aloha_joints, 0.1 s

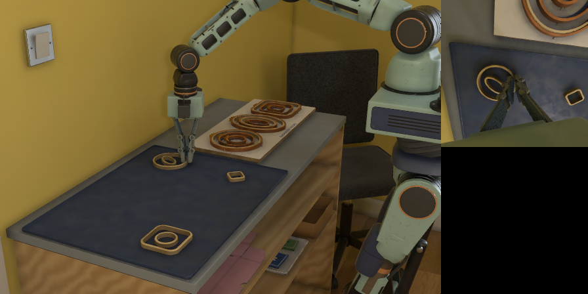R joints 9 71 43 77 -54 53 -65, 597 163 30, 0 0 -100, -92 -38 0, 5. Torso joints 433. Base. Camera -189 1521 693, 41 -83 -38, -89 -45 0
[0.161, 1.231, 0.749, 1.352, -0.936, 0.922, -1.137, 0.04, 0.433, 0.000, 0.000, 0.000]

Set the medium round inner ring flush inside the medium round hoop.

[0.165, 1.219, 0.754, 1.359, -0.931, 0.928, -1.138, 0.00, 0.433, 0.000, 0.000, 0.000]
